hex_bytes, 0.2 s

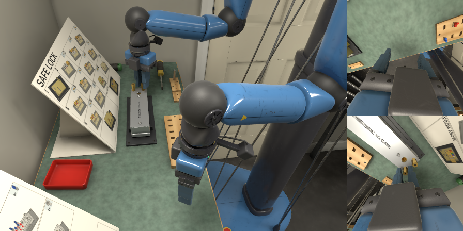R -101 484 711, 0 100 -1, -88 1 48, 18. L 50 461 294, 0 100 0, 37 0 93, 75. Base. Camera 575, 1 67 74, 100 -2 0

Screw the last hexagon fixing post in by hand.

8017FF8087EF7F22F5CF5800800800800800800331800800800
